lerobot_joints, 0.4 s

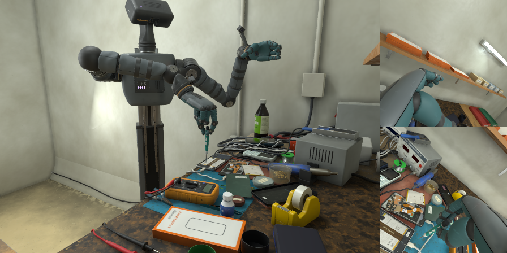R joints 98 4 -102 96 61 -50 59, 410 168 150, 6 7 -100, 67 74 10, 2, tips 15 38 124, 24 56 126, 7 54 125, -10 43 56, -22 42 51. L joints -28 48 87 132 88 -64 70, 322 388 411, 79 -56 -24, -61 -76 -23, 96, tips 15 12 123, 21 -106 124, 4 -106 125, -13 -107 122, -28 -104 102. Torso joints 687. Camera 1174 -46 342, -96 20 -22, 20 98 -1
{"right_j1.pos": 97.8, "right_j2.pos": 4.4, "right_j3.pos": -101.7, "right_j4.pos": 96.0, "right_j5.pos": 61.0, "right_j6.pos": -50.0, "right_j7.pos": 59.2, "right_grip.pos": 2, "right_thumb_x.pos": 14.7, "right_thumb_y.pos": 37.7, "right_thumb_z.pos": 123.7, "right_index_x.pos": 24.1, "right_index_y.pos": 55.7, "right_index_z.pos": 125.5, "right_middle_x.pos": 6.6, "right_middle_y.pos": 53.9, "right_middle_z.pos": 125.0, "right_ring_x.pos": -9.8, "right_ring_y.pos": 43.0, "right_ring_z.pos": 56.0, "right_little_x.pos": -21.9, "right_little_y.pos": 42.0, "right_little_z.pos": 50.7, "left_j1.pos": -27.6, "left_j2.pos": 47.9, "left_j3.pos": 86.7, "left_j4.pos": 131.5, "left_j5.pos": 87.8, "left_j6.pos": -63.7, "left_j7.pos": 70.2, "left_grip.pos": 100, "left_thumb_x.pos": 15.0, "left_thumb_y.pos": 12.0, "left_thumb_z.pos": 123.1, "left_index_x.pos": 21.1, "left_index_y.pos": -105.6, "left_index_z.pos": 124.2, "left_middle_x.pos": 4.0, "left_middle_y.pos": -106.2, "left_middle_z.pos": 125.3, "left_ring_x.pos": -12.6, "left_ring_y.pos": -106.9, "left_ring_z.pos": 121.5, "left_little_x.pos": -28.1, "left_little_y.pos": -104.4, "left_little_z.pos": 102.2, "t1.pos": 687.3}

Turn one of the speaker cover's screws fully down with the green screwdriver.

{"right_j1.pos": 95.9, "right_j2.pos": 5.8, "right_j3.pos": -101.3, "right_j4.pos": 91.4, "right_j5.pos": 74.8, "right_j6.pos": -39.9, "right_j7.pos": 32.7, "right_grip.pos": 0, "right_thumb_x.pos": 16.2, "right_thumb_y.pos": 47.0, "right_thumb_z.pos": 120.6, "right_index_x.pos": 22.5, "right_index_y.pos": 49.7, "right_index_z.pos": 123.3, "right_middle_x.pos": 6.4, "right_middle_y.pos": 49.9, "right_middle_z.pos": 123.3, "right_ring_x.pos": -9.9, "right_ring_y.pos": 43.2, "right_ring_z.pos": 56.0, "right_little_x.pos": -21.6, "right_little_y.pos": 42.0, "right_little_z.pos": 50.6, "left_j1.pos": -27.6, "left_j2.pos": 47.9, "left_j3.pos": 86.8, "left_j4.pos": 131.5, "left_j5.pos": 87.8, "left_j6.pos": -63.7, "left_j7.pos": 70.2, "left_grip.pos": 100, "left_thumb_x.pos": 15.0, "left_thumb_y.pos": 12.0, "left_thumb_z.pos": 123.1, "left_index_x.pos": 21.1, "left_index_y.pos": -105.6, "left_index_z.pos": 124.2, "left_middle_x.pos": 4.0, "left_middle_y.pos": -106.2, "left_middle_z.pos": 125.3, "left_ring_x.pos": -12.6, "left_ring_y.pos": -106.9, "left_ring_z.pos": 121.5, "left_little_x.pos": -28.2, "left_little_y.pos": -104.4, "left_little_z.pos": 102.2, "t1.pos": 687.4}
